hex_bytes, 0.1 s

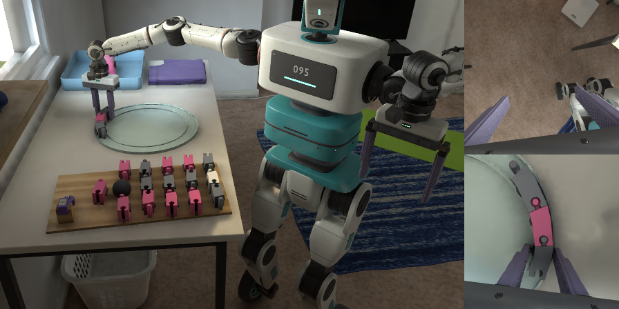R -470 792 1536, 0 100 -1, -97 0 22, 46. L 367 546 774, 0 100 0, -78 0 63, 128. Base. Camera 821, 2 53 85, 100 -3 0

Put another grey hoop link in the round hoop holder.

8008008008008008009C6800800800800800800000800800800
